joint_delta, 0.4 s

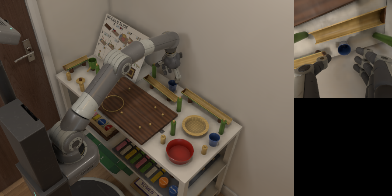R joints -1 51 6 58 -27 74 -82, 815 44 124, 17 -2 -99, 37 93 4, 71, tips 0 -48 176, 30 46 178, 0 46 178, -30 46 178. Torso joints 640. Base. Camera -287 -853 1371, 49 50 -71, 71 -70 0

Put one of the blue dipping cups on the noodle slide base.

R497507499500502485511501t500500500i500500500m500500500r500500500 B500500500
